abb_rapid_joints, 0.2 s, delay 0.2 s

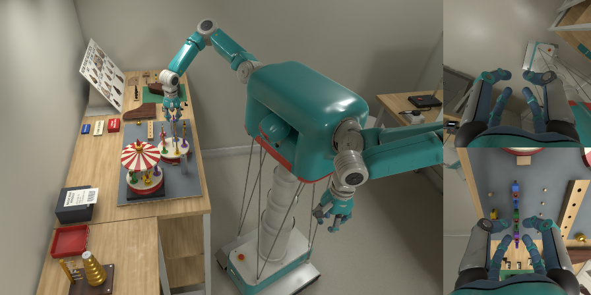R joints 24 107 -50 116 -85 60 -91, 302 -522 90, 0 0 -100, 37 -93 0, 30, tips 0 -21 123, 21 0 123, 0 21 123, -22 0 123. L joints 30 133 -25 143 -56 66 -1, 232 387 255, 0 -1 -100, 82 -58 0, 30, tips 0 22 123, 22 0 123, 0 -21 123, -22 0 123. Torso joints 510. Base. Camera 803 692 1010, -41 -64 -65, -85 53 2
T_ROB_R: MoveAbsJ [24.0,106.6,-49.5,115.7,-84.7,59.8,-90.8], vmax, fine, tool0;
T_ROB_R: g_MoveTo 29.5;
T_ROB_R: Set_thumb [0.0,-21.5,123.0];
T_ROB_R: Set_index [21.1,0.0,123.0];
T_ROB_R: Set_middle [0.0,21.5,123.4];
T_ROB_R: Set_ring [-21.8,0.0,122.7];
T_ROB_L: MoveAbsJ [30.0,132.7,-25.3,142.9,-56.0,66.0,-1.5], vmax, fine, tool0;
T_ROB_L: g_MoveTo 30.0;
T_ROB_L: Set_thumb [0.0,21.9,123.4];
T_ROB_L: Set_index [21.7,0.0,123.2];
T_ROB_L: Set_middle [0.0,-21.5,123.3];
T_ROB_L: Set_ring [-21.8,0.0,123.3];
Set_torso [510.3];
Set_base [0.0,0.0,0.0];

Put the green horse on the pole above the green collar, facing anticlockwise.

T_ROB_R: MoveAbsJ [22.7,105.7,-50.5,115.0,-86.1,58.0,-92.1], vmax, fine, tool0;
T_ROB_R: g_MoveTo 29.1;
T_ROB_R: Set_thumb [0.0,-21.6,123.0];
T_ROB_R: Set_index [20.7,0.0,123.0];
T_ROB_R: Set_middle [0.0,21.6,123.3];
T_ROB_R: Set_ring [-21.2,0.0,122.7];
T_ROB_L: Set_index [21.1,0.0,123.2];
T_ROB_L: Set_middle [0.0,-21.1,123.3];
T_ROB_L: Set_ring [-21.3,0.0,123.3];
Set_base [-0.2,0.0,0.0];
